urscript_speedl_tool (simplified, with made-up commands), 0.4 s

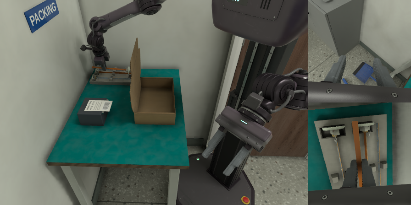R -300 605 1063, 0 95 32, 8 -32 94, 8. L 142 406 277, -60 64 -48, -63 0 78, 50. Base. Camera 685, -1 64 77, 100 1 0

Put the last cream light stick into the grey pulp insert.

right: speedl(in_tool([-0.007, -0.018, 0.053, -0.01, 0.02, 0.01]), a=5)
right: rq_move(255)
left: speedl(in_tool([0.000, 0.000, 0.000, 0.00, 0.00, 0.00]), a=5)
left: rq_move(139)
set_base([0.000, 0.000, 0.000])
